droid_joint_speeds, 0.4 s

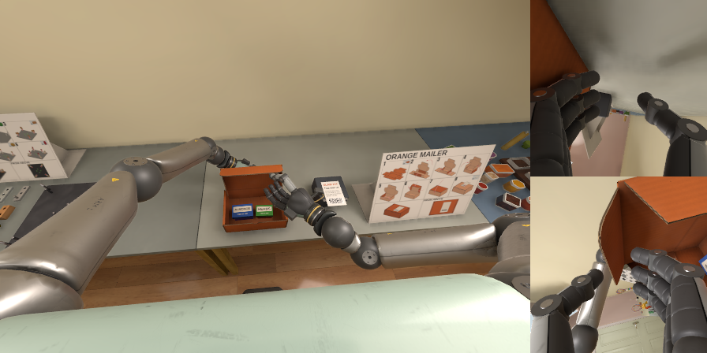R joints 40 58 -104 130 47 -17 -138, 463 -60 251, 78 61 -14, -18 1 -98, 31, tips 0 -27 144, 23 23 147, 0 22 147, -23 24 146. L joints 66 8 -106 35 -36 46 -47, 619 -26 47, -11 -74 -66, 99 -2 -14, 42, tips 0 31 145, 23 -29 146, 0 -29 146, -23 -29 147. Torso joints 925. Base. Head -5 54. Camera 128 -8 762, 58 -5 -81, -8 -100 0

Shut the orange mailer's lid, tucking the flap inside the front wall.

[0.96, 0.42, 0.32, 0.33, -1.85, -0.48, 2.08, 0.56, 0.000, -0.012, 0.003, 0.000, 0.023, 0.000, 0.000, 0.023, 0.000, 0.000, 0.021, 0.000, 0.00, 0.00, 0.00, 0.00, 0.00, 0.00, 0.00, 0.67, 0.000, 0.000, 0.000, 0.000, 0.000, 0.000, 0.000, 0.000, 0.000, 0.000, 0.000, 0.000, 0.000, 0.000, 0.000, 0.000, 0.00, 0.00]
